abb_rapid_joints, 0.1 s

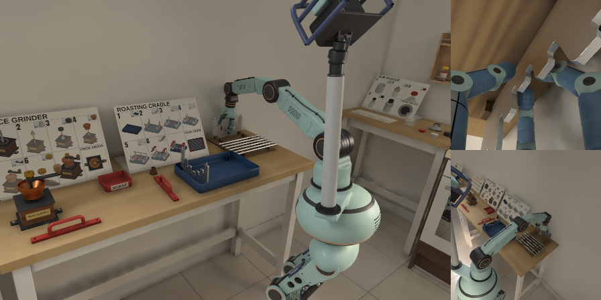R joints 22 55 45 3 68 -3, 639 -264 952, 9 -3 -100, 94 -34 9, 22, tips 0 -21 147, 16 9 146, -16 9 146. Torso joints 281. Base. Camera -305 1291 1604, 48 -79 -39, -84 -54 6
MoveAbsJ [22.2,55.2,45.0,3.4,67.6,-3.0], vmax, fine, tool0;
g_MoveTo 22.0;
Set_thumb [0.0,-20.5,146.7];
Set_index [15.8,9.4,146.1];
Set_middle [-15.6,9.3,145.9];
Set_torso [280.8];
Set_base [0.0,0.0,0.0];

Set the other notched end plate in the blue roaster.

g_MoveTo 24.6;
Set_thumb [0.0,-20.3,146.1];
Set_index [17.3,10.1,146.3];
Set_middle [-17.1,10.0,146.3];
Set_base [0.0,0.1,0.0];
